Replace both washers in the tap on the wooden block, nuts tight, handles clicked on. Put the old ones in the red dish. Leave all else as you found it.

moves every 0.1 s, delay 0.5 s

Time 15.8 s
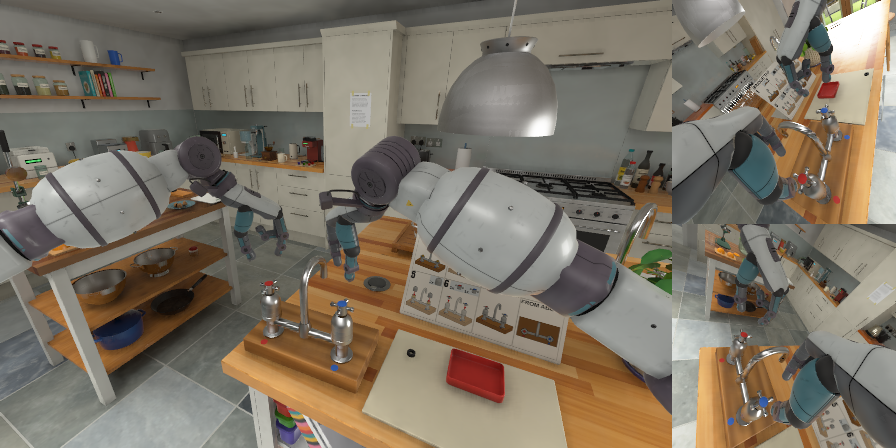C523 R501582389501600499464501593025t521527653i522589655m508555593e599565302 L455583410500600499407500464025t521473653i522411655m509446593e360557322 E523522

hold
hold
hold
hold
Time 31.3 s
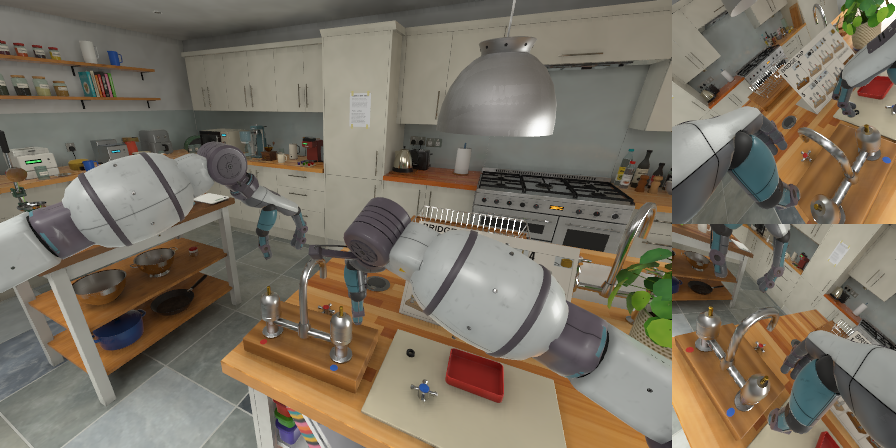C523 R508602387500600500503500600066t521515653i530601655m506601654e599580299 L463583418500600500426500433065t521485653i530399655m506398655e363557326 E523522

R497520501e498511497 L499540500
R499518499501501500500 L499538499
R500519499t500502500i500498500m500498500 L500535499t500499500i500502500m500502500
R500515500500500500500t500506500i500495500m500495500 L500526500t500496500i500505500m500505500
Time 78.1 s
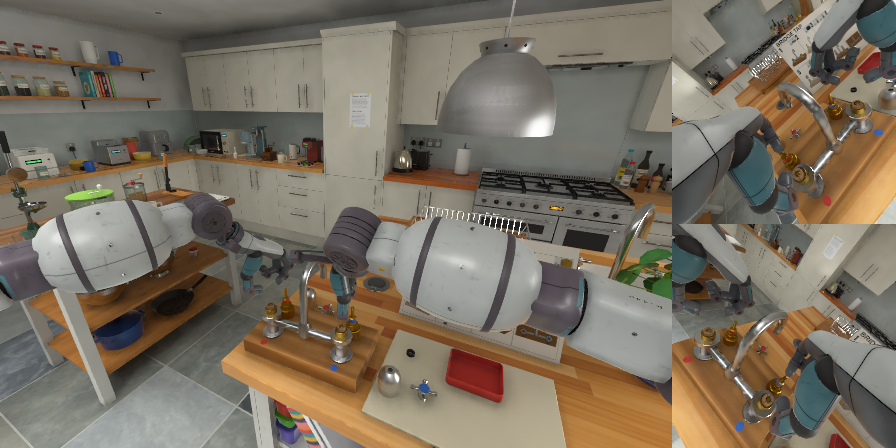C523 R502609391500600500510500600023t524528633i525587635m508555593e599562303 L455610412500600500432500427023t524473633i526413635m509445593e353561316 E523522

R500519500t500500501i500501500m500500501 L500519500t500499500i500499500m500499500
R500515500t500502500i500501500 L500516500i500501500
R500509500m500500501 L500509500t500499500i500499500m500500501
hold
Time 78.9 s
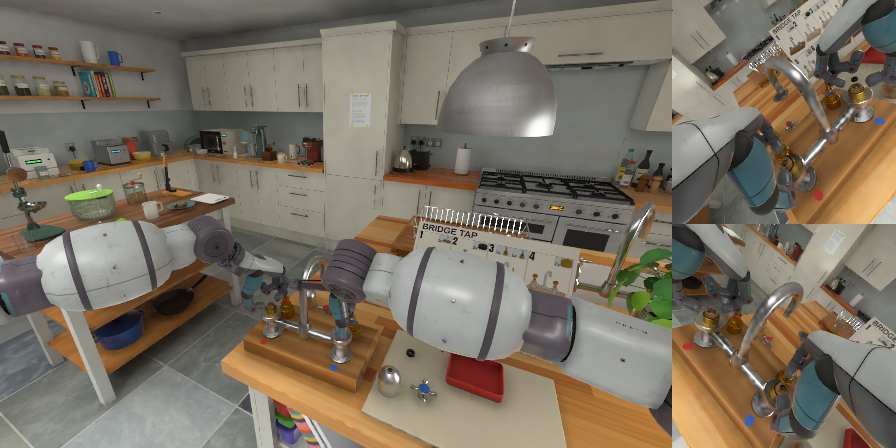C523 R502622390500600500510500599019t524531633i525585635m509554593e598568302 L454622412500600499432500426018t524469633i526416635m509445592e353563315 E523522

Ri501496500 Lt500496500i501505500
Ri500496500 Li500505500
Ri500496500 Li500505500
Rt500501500i500496500 Lt499498500i500505500
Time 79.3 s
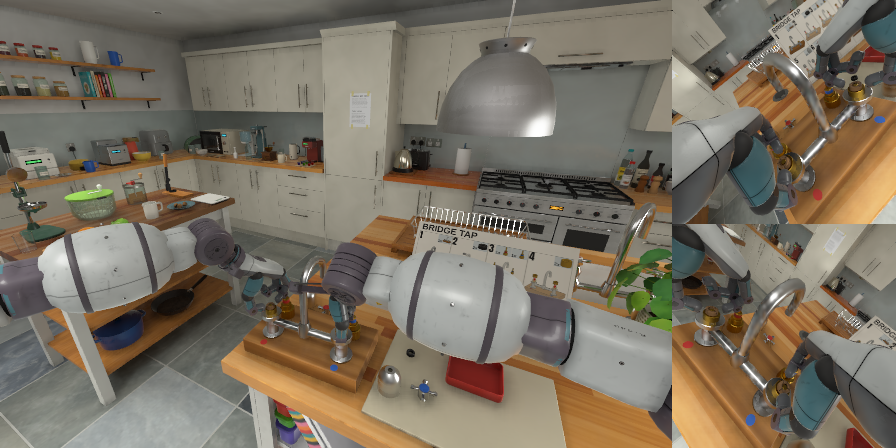C523 R502623390500600500510500599017t524532633i525585635m509555593e598568302 L454623412500600500432500426017t524468633i526416635m509445593e353564316 E523522

Rt500503500i501496500 Lt500497500i500499500
Ri501496500 Li500499500
Rt500504500i501496500 Lt500496500
Rt500500499i500499499 Lt500501500i500502500
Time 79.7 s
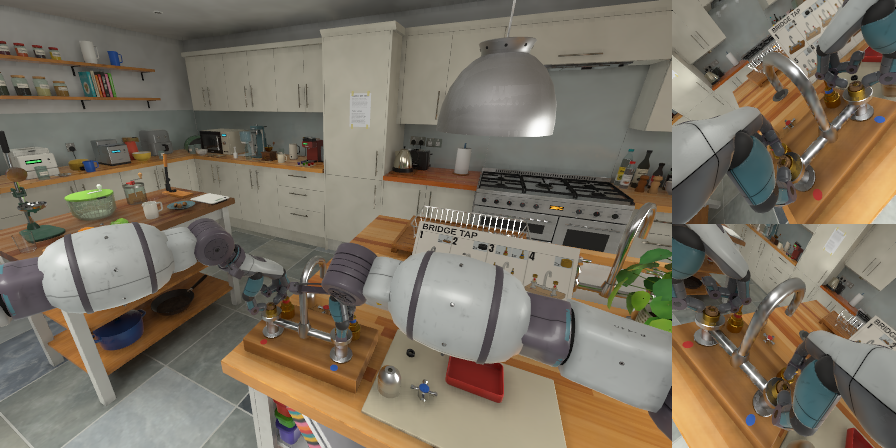C523 R502623390500600500510500599009t524537633i526578635m509555593e598568302 L454623412500600500432500426008t525463633i526423635m509445593e353564315 E523522

Rt500502498i500498498m500500497 Lt500499499i501504498m500500498
Ri500497498m500499496 Lt500499499m500501496
Rt500503499i500496499m500499496 Lt500497499i500504498
Rm500500496 Lm500500496
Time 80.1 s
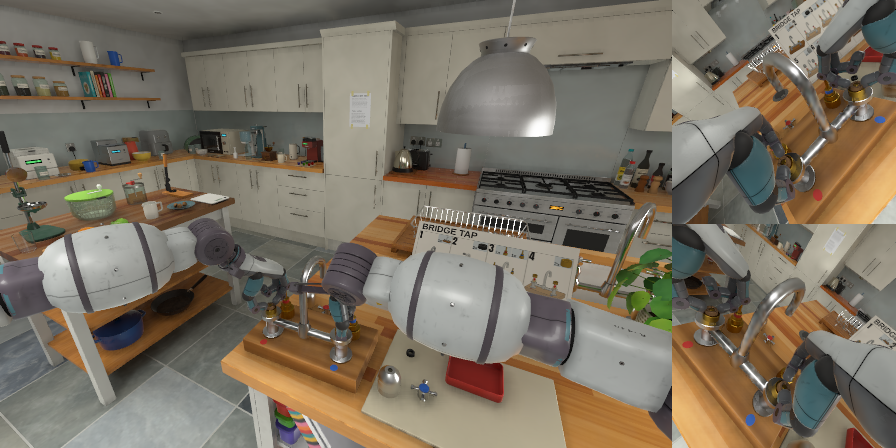C523 R502623390500600500510500599006t524539633i527575635m509555593e598568302 L454623412500600500432500426006t524461633i526423635m509445593e353564315 E523522

Rm500500496 Li500503499m500500496
Rm500500496 Lm500500496
Rm500500496 Lm500500496
Lm500500496
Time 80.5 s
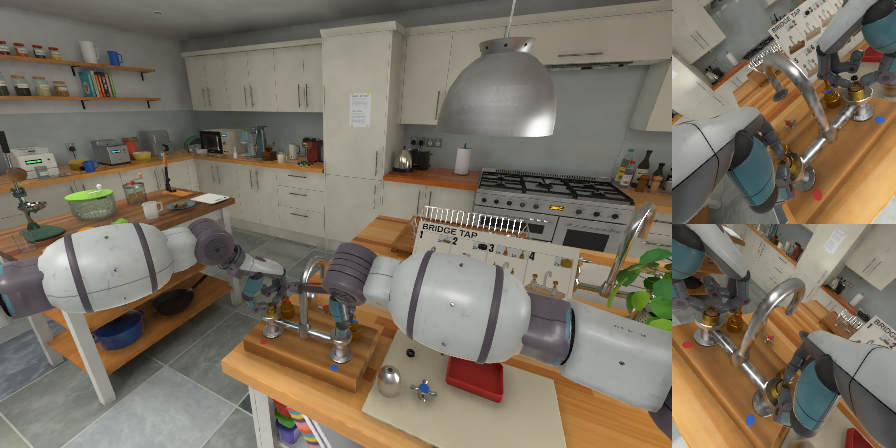C523 R502623390500600500510500599005t524539632i527574635m509554590e598568302 L454623412500600500432500426005t524460633i527425635m509446590e353564315 E523522

Rm500501497
Lm500499498
hold
hold
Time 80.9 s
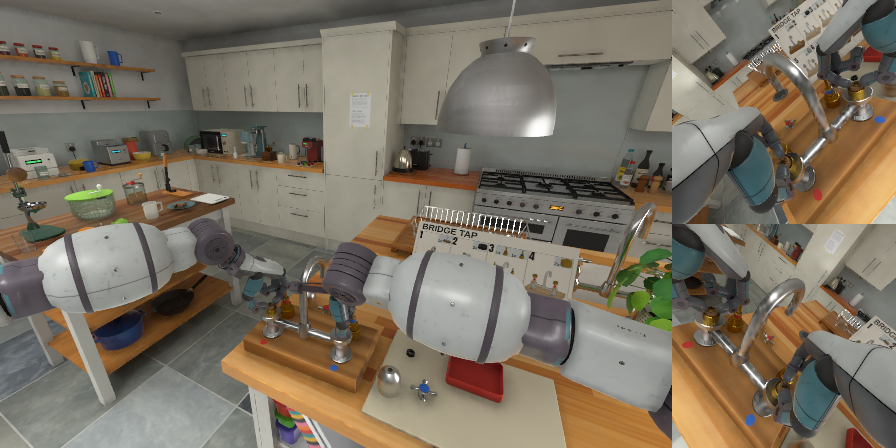C523 R502623390500600500510500599005t524540633i527574635m509554585e598568302 L454623412500600500432500426004t524460633i527425635m509446586e353564315 E523522

R500498500 L499498500
R500495500 L499495500e499495500
R500492500 L500492500i501504499
R500492500 L500492500
R500494500 L500495500t501497499
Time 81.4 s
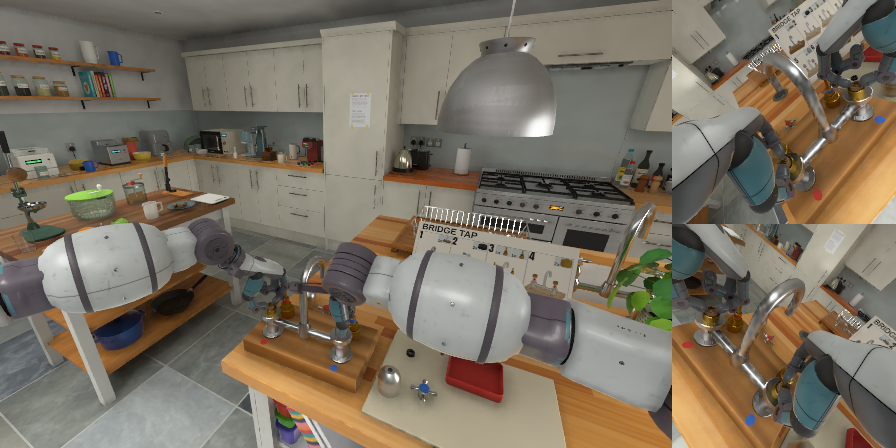C523 R502623390500600500510500599005t524540633i527574635m509555581e598568302 L454623412500600500432500426005t524460633i527425635m509445581e353564315 E523522

Li500503499
R500500500
hold
hold
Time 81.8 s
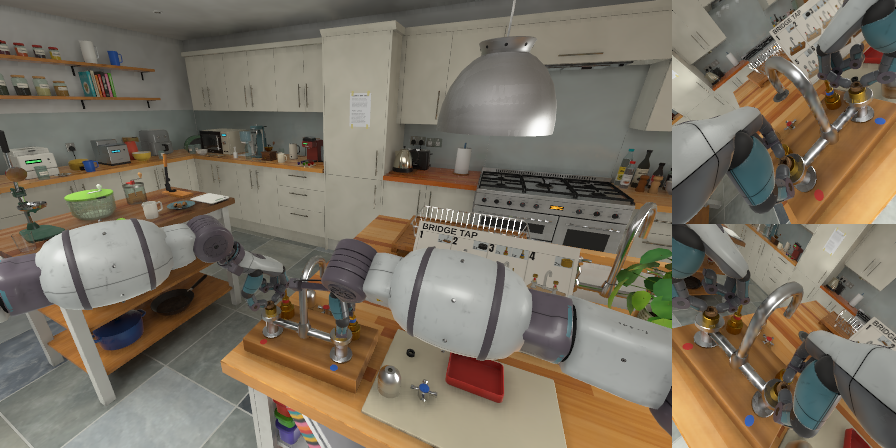C523 R502621390500600500510500599005t524539633i527574635m509555581e598567302 L454621411500600500432500426004t524460633i527425635m509445581e353562315 E523522

hold
R502494500 L500487500
R504489500 L500475500
R506486499 L500466500
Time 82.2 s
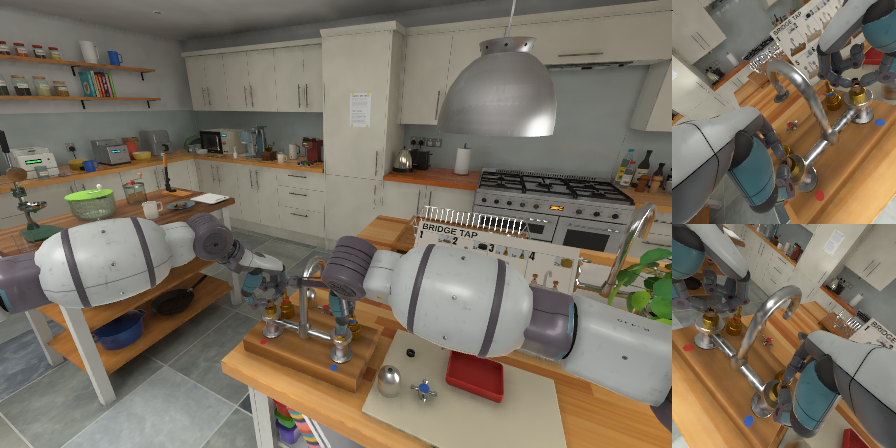C523 R502620390500600500510500599005t524539633i527574635m509555581e598567303 L454620412500600500432500426004t524460633i527426635m509445581e353562315 E523522

R507490498 L500466500
R511494499 L500465500
R515497499 L501465500
R518500499 L501466500
R518501498 L501465501
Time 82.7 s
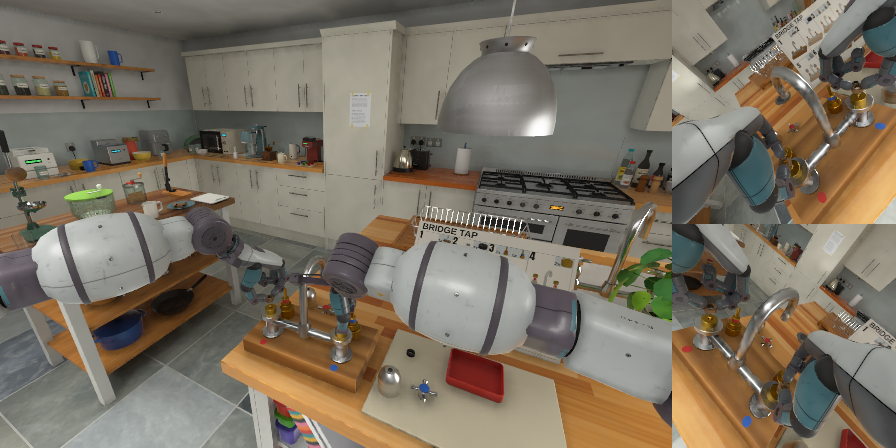C523 R502618390500600500510500599005t524539633i527574635m509555581e599565302 L454615412500600500432500426004t524460633i527426635m509445581e353561315 E523522

R519502498 L500465501e503491504
R518504498e512505491 L500465500
R518504499 L503465500
R517506498 L508469499
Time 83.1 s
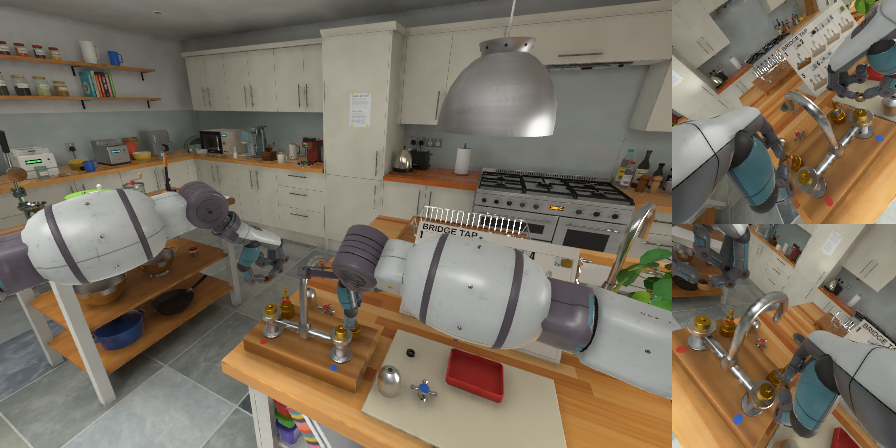C523 R508615390500600500510500599005t524539633i527574635m509555581e604563300 L454599412500600500432500426004t524460633i527426635m509445581e354558316 E523522

R518503499 L518478498
R518504499 L527490496
R518505499 L534501495
R518504499 L534505495
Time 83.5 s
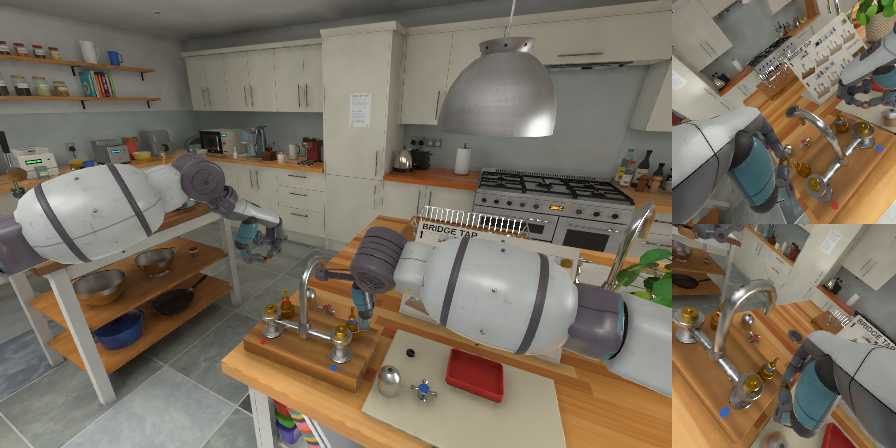C523 R514616389500600500510500599005t524539633i527574635m509555581e608564297 L454586412500600500432500426004t524460633i527426635m509445581e355556318 E523522

R518504498 L534507495
R518504498 L534508495e516502515
R518504498 L534508495
R518504498 L534507495
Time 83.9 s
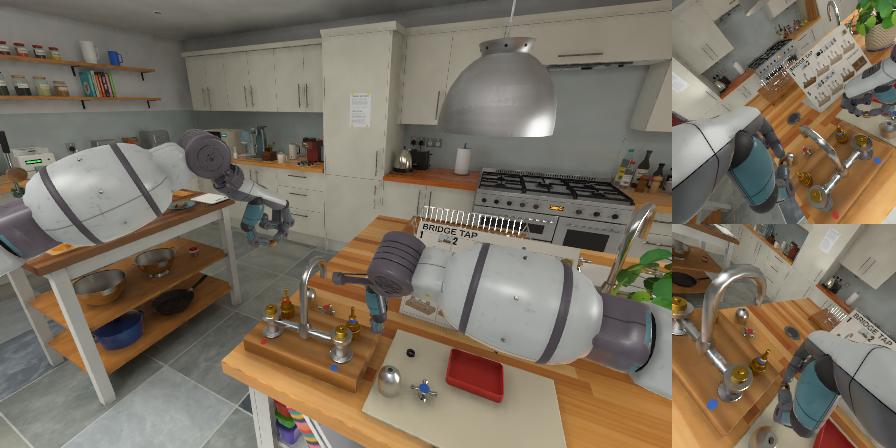C523 R522618389500600500510500599005t524539633i527574635m509555581e614566293 L463577411500600500432500426004t524460633i527426635m509445581e361556325 E523522

R518504499 L534506495
R517505499 L534507495
R518505498 L534508495
R518504498 L534508495
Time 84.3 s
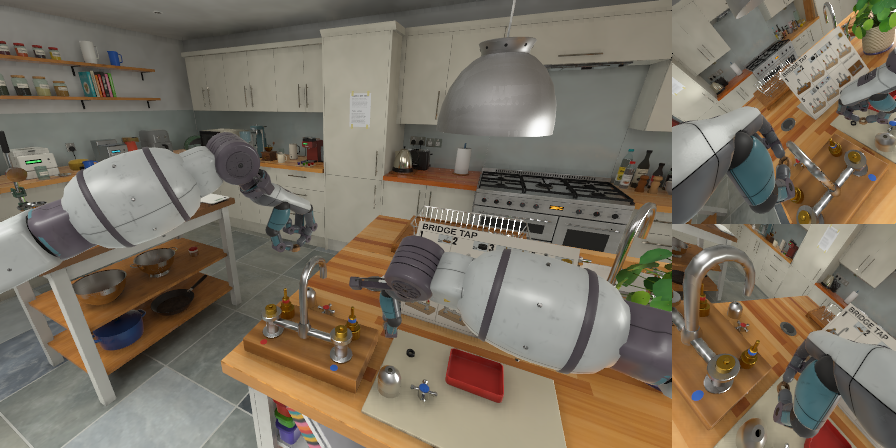C523 R529619388500600500510500599005t524539633i527574635m509555581e618566289 L475579409500600499432499426004t524460633i527426635m509445581e366557329 E523522

R518504498 L534507495e522502514
R518504498 L534507495e523501514
R518504498 L534507495e523502513
R518506498 L534508495e524504513
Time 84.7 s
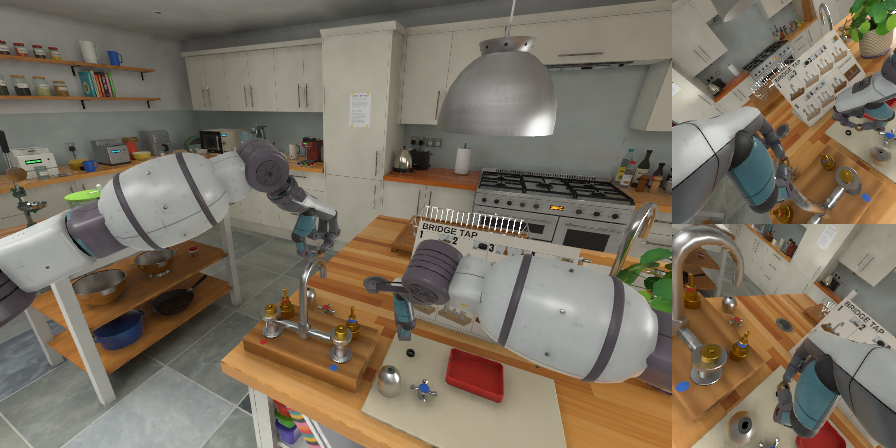C523 R536621387500600500510500599005t524539633i527574635m509555581e623567285 L489582407500600499432499426004t524460633i527426635m509445581e374558336 E523522

R517504499 L534507495
R518504499 L534508495
R518504498 L534508495
R518504498 L534507495
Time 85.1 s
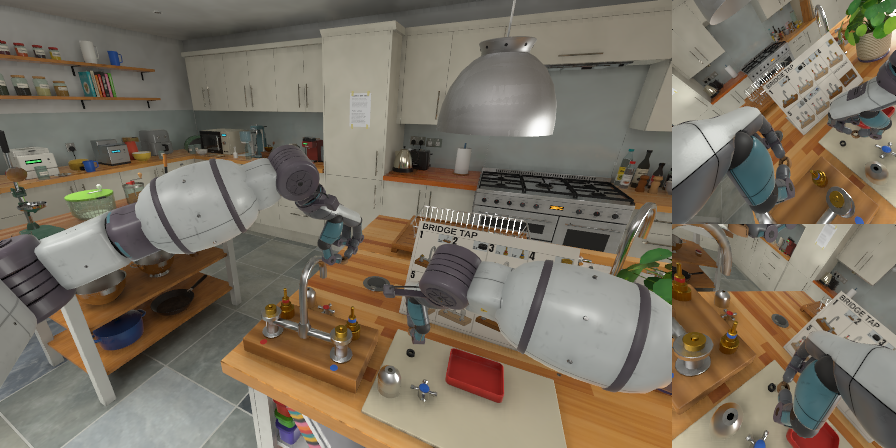C523 R544622386500600500510500599005t524539633i527574635m509555581e627567281 L503585405500600500432500426004t524460633i527426635m509445581e383560342 E523522

R518504498 L534507495
R518504498 L534507495e527501510
R517505498 L534507495
R518504499 L533507495
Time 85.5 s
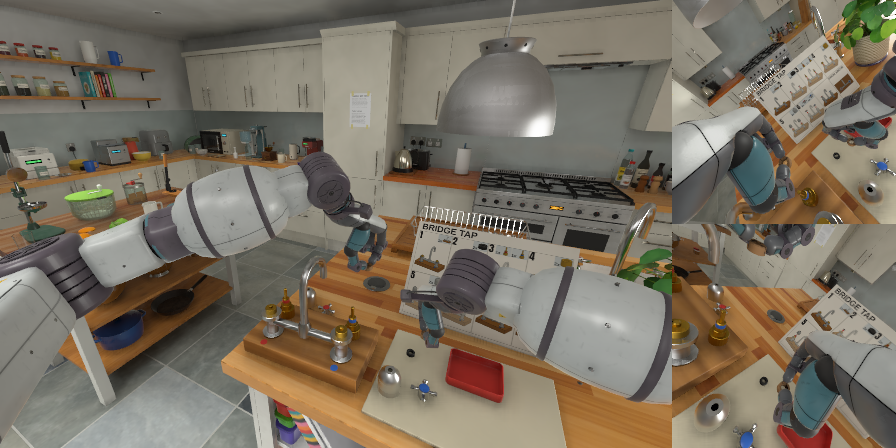C523 R551625386500600500510500599005t524539633i527574635m509555581e631568277 L517589403500600499432499426004t524460633i527426635m509445581e394562347 E523522

R518505499 L531513495
R518504498 L527518495
R518504498 L518526497
R518504498 L510531499e505512500
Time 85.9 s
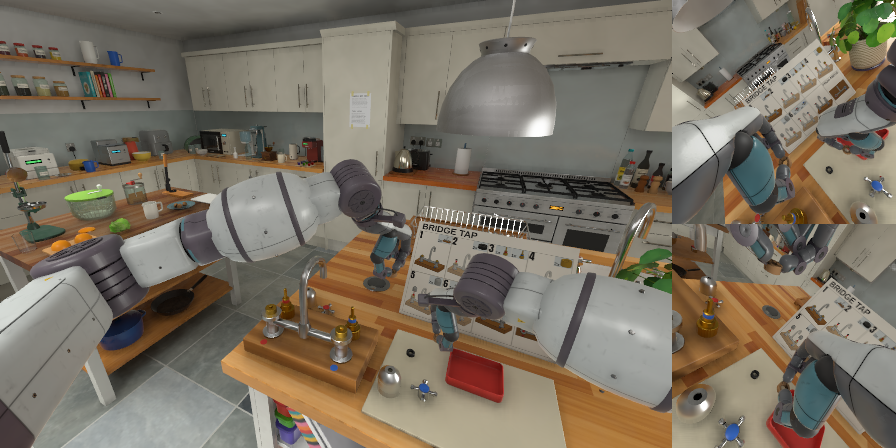C523 R558626385500600500510500599005t524539633i527574635m509555581e634568273 L531592401500600499432499426004t524460633i527426635m509445581e405564352 E523522

R517504499 L503534500
R517504499 L500534499
R517503499 L499535499
R518504498 L500535500
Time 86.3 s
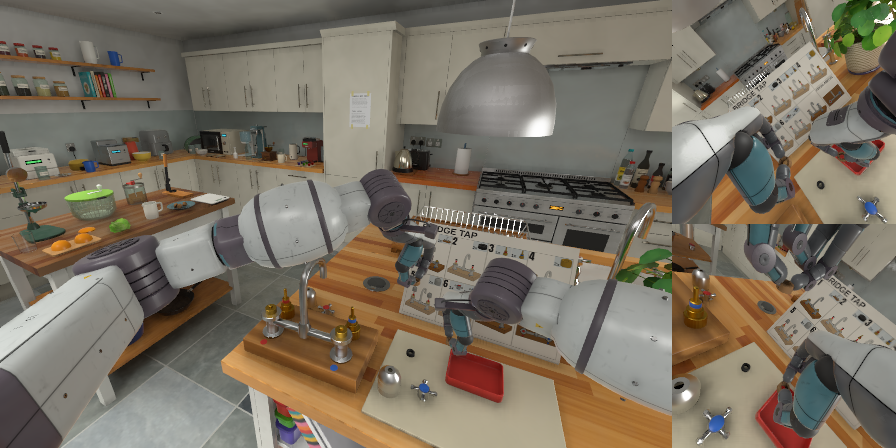C523 R566628384500600500510500599005t524539633i527574635m509555581e637569269 L544597399500600499432499426004t524460633i527426635m509445581e416566355 E523522

R518505498 L500535500
R517504498 L500534500e498513496
R516504498 L500533500e498512496
R515503499 L500529500e499511497
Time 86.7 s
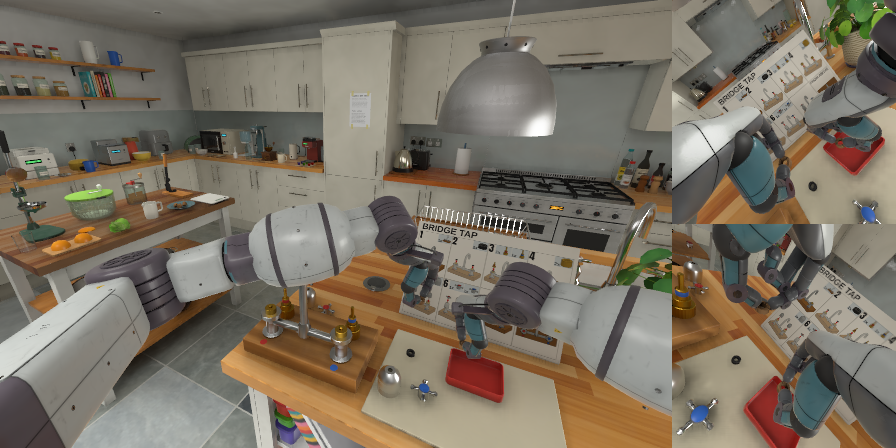C523 R573629384500600500510500599005t524539633i527574635m509555581e640569265 L547610398500600499433499426004t525460633i527426635m509445581e417571354 E523522

R510503499 L500518499
L500507500
hold
L499500500
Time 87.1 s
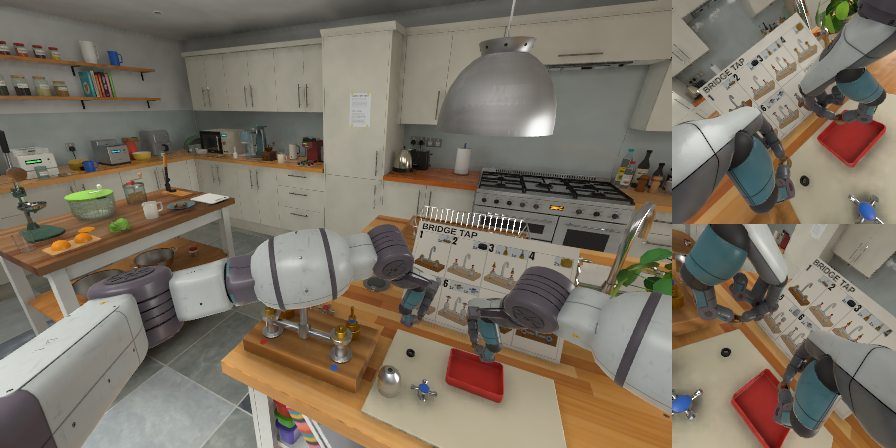C523 R580631383500600500510500599005t524539633i527574635m509555581e643569261 L547624398500600499432499426004t525460633i527426635m509445581e417578352 E523522

hold
hold
hold
R500501501
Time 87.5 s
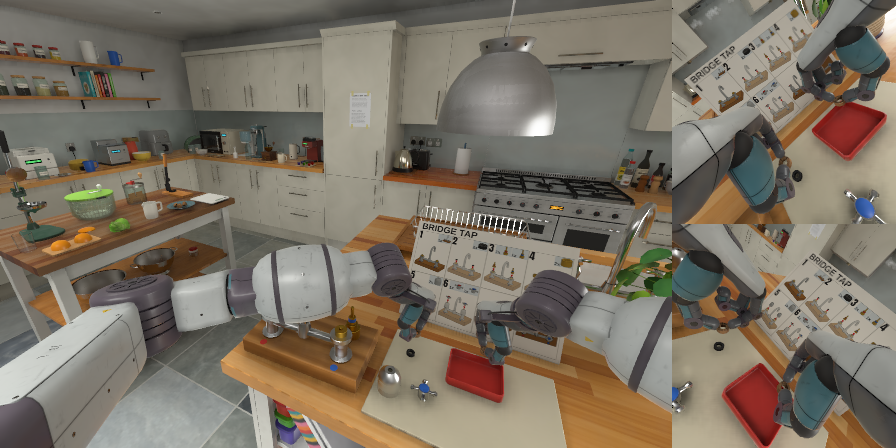C523 R584632382500600500510500599005t524539633i527574635m509555581e644570258 L547632398500600500433500426004t525460633i527426635m509445581e416581351 E523522

hold
hold
hold
R501509498 L501500499
R502519496 L501500498
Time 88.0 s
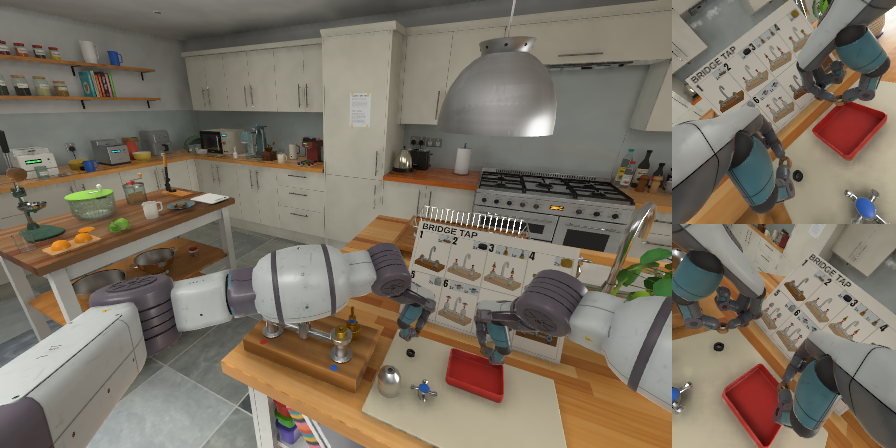C523 R584632383500600500510500599005t524539633i527574635m509555581e644570259 L547632398500600500433500426004t525460633i527426635m509445581e416581352 E523522

R503529495 L501500497
R502530497 L501500498
R501526499 L502500498
R500519500t501502500 L502500498
R500509500t500501500i500499499
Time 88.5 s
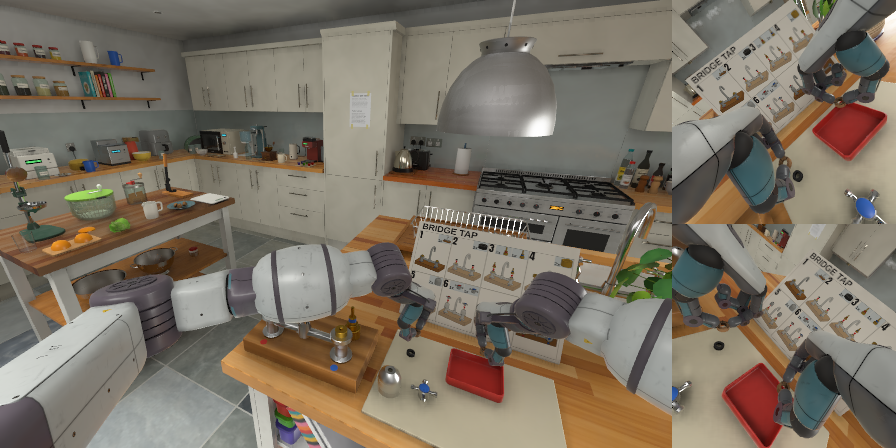C523 R585635382500600500510500599005t524539633i527574635m509555581e644570259 L547632398500600500433500426004t525460633i527426635m509445581e417581352 E523522

Rt500499500i500501500 Lt500496498i500502500
L500500499
Ri500502500
Rt500496500i499506500m500499505 Lt500496498i500504499
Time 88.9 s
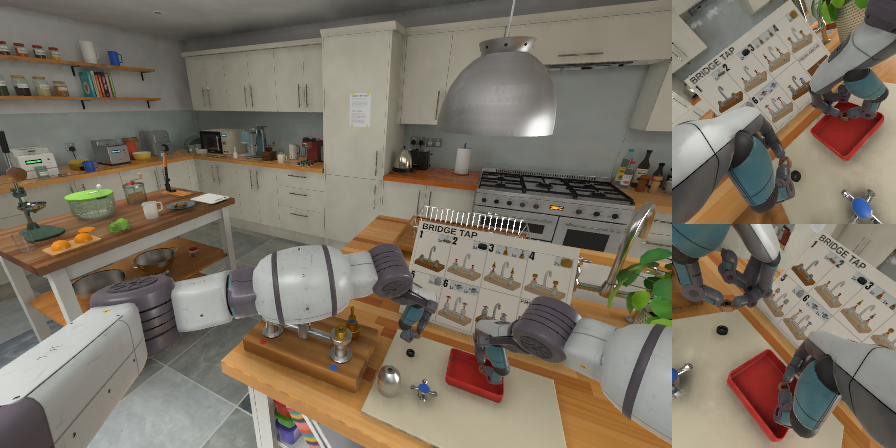C523 R585646381499600500510500599005t524539633i527574635m509555581e643576257 L547632397500600500433500426004t525460633i527426635m509445581e417582352 E523522

Rt500494500i499508500m500500507
Rt500496500i499506500m500500509
Rt500499500m500500506
Rm500500504
